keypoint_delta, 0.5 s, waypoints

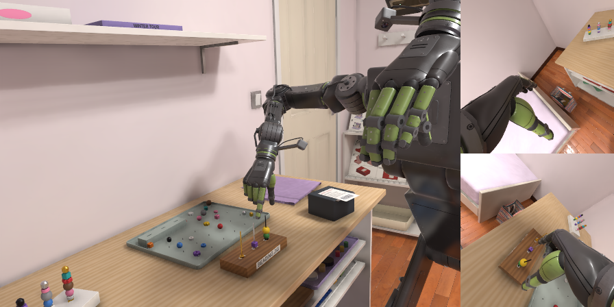R 73 385 965, 0 100 0, -46 0 -89, 64, tips 15 -8 124, 15 99 126, 6 43 74, -10 41 66, -21 39 59. L 213 108 459, 0 100 0, 85 0 53, 96, tips 15 12 123, 21 -106 124, 4 -106 125, -13 -107 122, -28 -104 102. Base. Camera 511, -2 22 97, 100 7 0

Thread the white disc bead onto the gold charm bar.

R495501501499500492501500509t500507501i501494500m500500500r500500500l500500500 L500500500500500500500500500 B500500500
